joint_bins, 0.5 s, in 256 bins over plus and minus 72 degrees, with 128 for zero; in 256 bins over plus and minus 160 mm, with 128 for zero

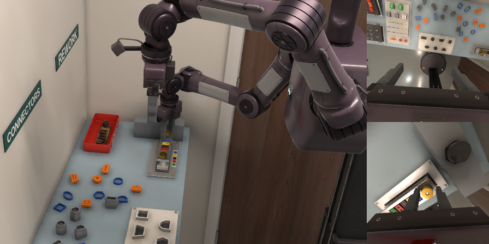R joints 19 15 37 66 -71 -91 -114, 467 -458 75, 0 0 -100, -58 -82 0, 36. L joints 147 19 -133 88 -75 53 145, 508 153 522, 0 0 -100, 0 -100 0, 110. Torso joints 928. Base. Camera 477 1272 1138, -3 -86 -51, -100 0 7

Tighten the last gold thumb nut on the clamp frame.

129 129 128 127 125 128 97 83 128 128 128 128 128 128 128 255 128 128 128 128
